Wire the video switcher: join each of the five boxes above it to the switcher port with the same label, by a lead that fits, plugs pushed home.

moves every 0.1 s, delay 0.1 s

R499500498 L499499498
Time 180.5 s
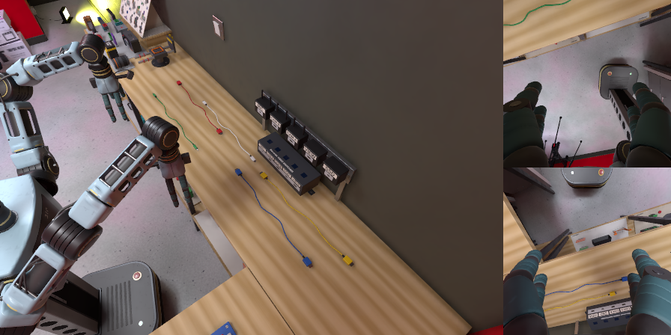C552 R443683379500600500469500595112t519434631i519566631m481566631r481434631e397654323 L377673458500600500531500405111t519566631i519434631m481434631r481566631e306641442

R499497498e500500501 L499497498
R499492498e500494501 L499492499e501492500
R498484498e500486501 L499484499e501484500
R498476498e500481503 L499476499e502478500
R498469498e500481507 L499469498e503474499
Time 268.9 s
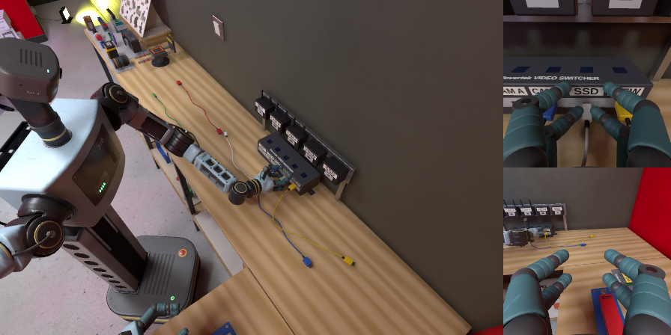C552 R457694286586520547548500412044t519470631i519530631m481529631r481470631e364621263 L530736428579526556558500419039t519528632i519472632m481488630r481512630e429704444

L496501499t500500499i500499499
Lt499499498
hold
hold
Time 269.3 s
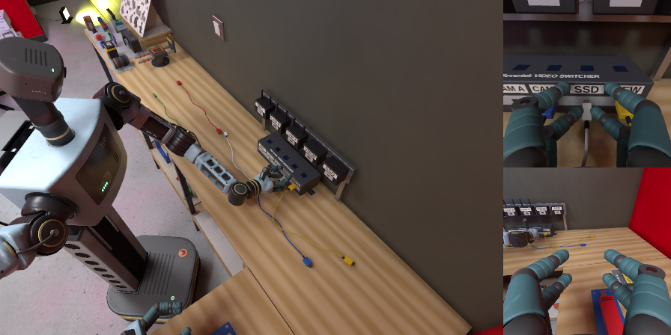C552 R458694287586521547548500413044t519470631i519530631m481529631r481470631e365621263 L530737427578525557559500419040t519528631i519471631m481488630r481512630e429705444

Lt500501500
L499499501
hold
hold
hold
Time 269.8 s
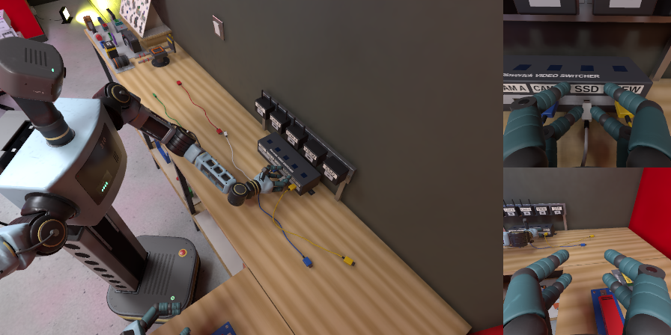C552 R457694286586521547548500412044t519470631i519530631m481529631r481470631e364621263 L530736427578525557559500419041t518529630i519471631m481488630r481512630e429705444

hold
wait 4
L492497496
L483494492
L471491491500504499500
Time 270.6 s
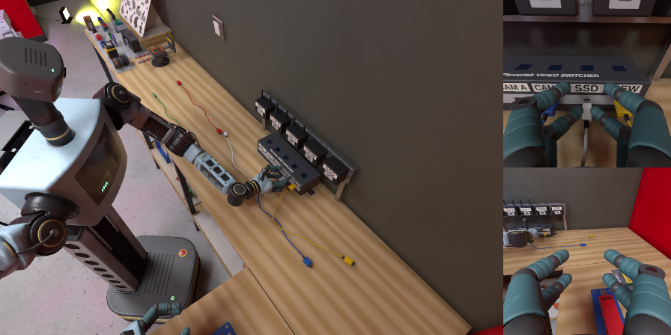C552 R457694286586521547548500412044t519470631i519530631m481529631r481470631e364621263 L527736426578525557559500419041t518529630i519471631m481488630r481512630e428705444

L460488497501508499500
L451486510501513498500e468510556
L446486523501516498500e462502571
L445491534501518498500e458490579
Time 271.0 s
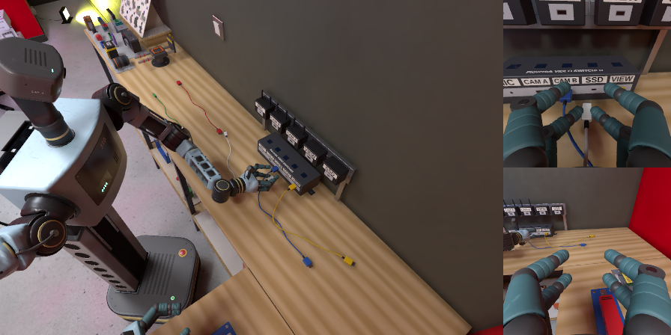C552 R457694286586521547548500413044t519470631i519530631m481529631r481470631e364621263 L513731427585524546548499412041t518529630i519471631m481488630r481512630e418709461

L448498539501519499500e457479578
L455508540501518499500e460472569
L464517537501516499500e467469556
L474524530500513499500
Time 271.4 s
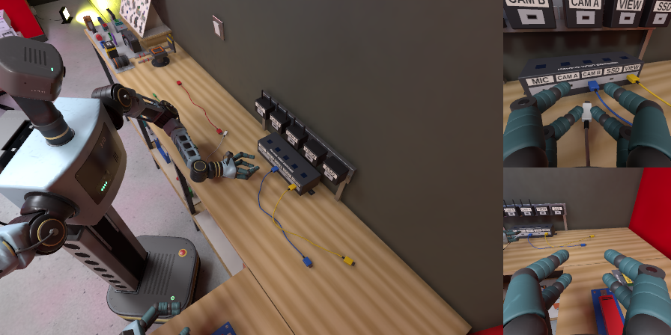C552 R457694287586521547548500413044t519470631i519530631m481529631r481470631e365621263 L497733439594522527528500404041t518529630i519471631m481488630r481512630e404701485

L483527522500509499500
L491525512
L495520505500502500500
L498512502
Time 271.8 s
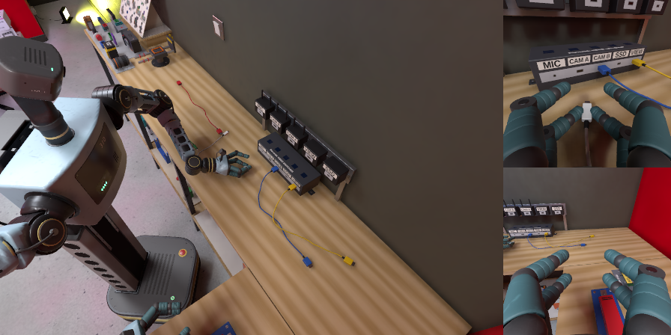C552 R457694287586521547548500412044t519470631i519530631m481529631r481470631e365621263 L493742444596521519520500402041t518529630i519471631m481488630r481512630e399698490

L499505501
hold
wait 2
Lt500499500i500502500m500525486r500476486
L499501500t500496500i500505500m500497501r500503501
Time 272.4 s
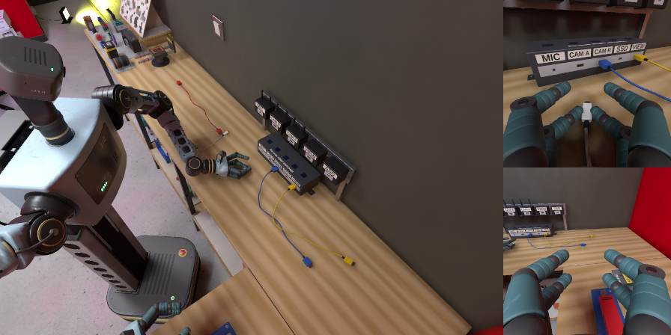C552 R457694287586521547548500412044t519470631i519530631m481529631r481470631e365621263 L493743444596522519520500402040t518529630i519472631m481488630r481512630e399698490

hold
Lt500496501i500505500
L497500501t500496500
L496501500501500499500t500497500m500493500r500507500
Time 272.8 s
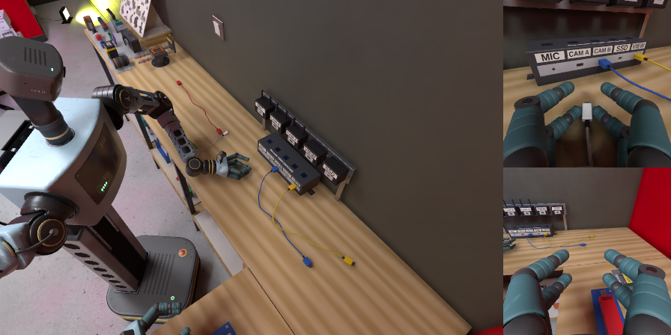C552 R457694287586521547548500412044t519470631i519530631m481529631r481470631e365621263 L492743444596522519520500402030t518524631i519477631m481485631r481515631e399698490

L495501500
L495502499i500501500
hold
L497501500500501500500
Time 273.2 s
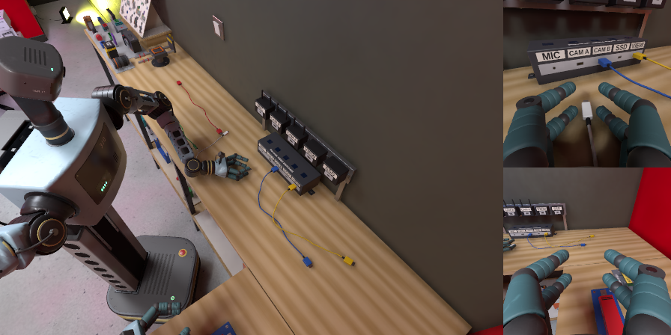C552 R457694287586521547548500412044t519470631i519530631m481529631r481470631e365621263 L491744444596520519520500402027t518522631i519478631m481479631r481521631e399699489

hold
Lm500499500
hold
hold
L498500500499493500500t500489500i500511500m500510500r500490500
